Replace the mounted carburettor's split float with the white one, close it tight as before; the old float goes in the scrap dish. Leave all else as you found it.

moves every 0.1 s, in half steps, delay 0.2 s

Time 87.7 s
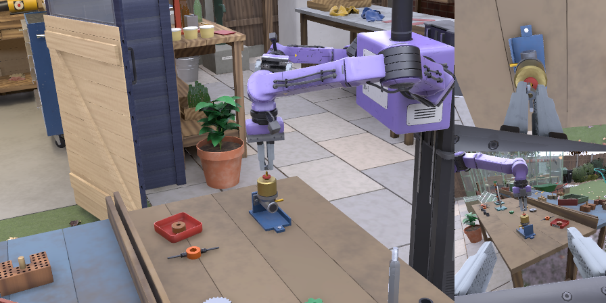C521 R527620742482507402402489517094e614629826 L514652609500600500400500495012e590581579

L500518500
hold
hold
hold
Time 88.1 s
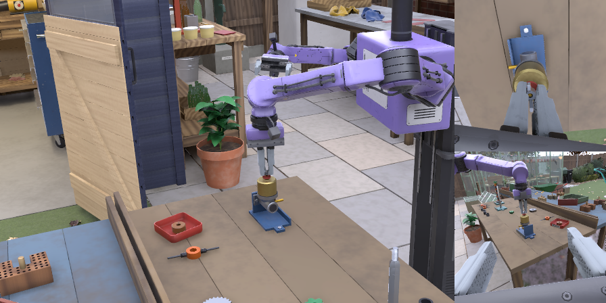C521 R527620742482507402402489517094e614629826 L514656609500600500400500495012e590582579

L500504500500546500500
L500504500500590500500
L500504500500626500500
L500504500500638500500
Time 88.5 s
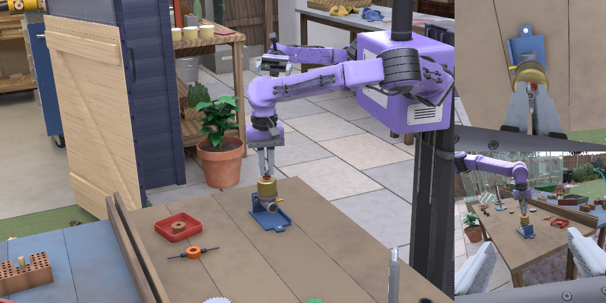C521 R527620742482507402402489517094e614629826 L514656609500600500400500507012e590582579

L500504500500644500500
L502504499500644500500
L502504499500644500500
L502502499500644500500
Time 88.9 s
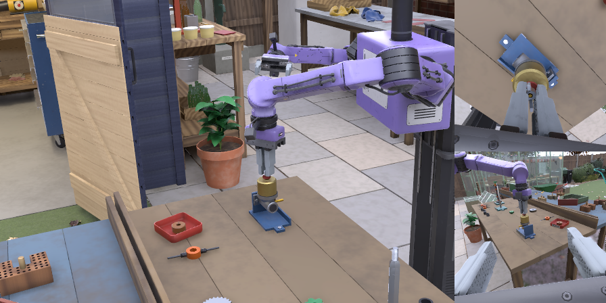C521 R527620742482507402402489517094e614629826 L514656609500600500434500575012e589582579

L502502499500644500500
L502502499500644500500
L502502499500644500500
L502502499500646500500
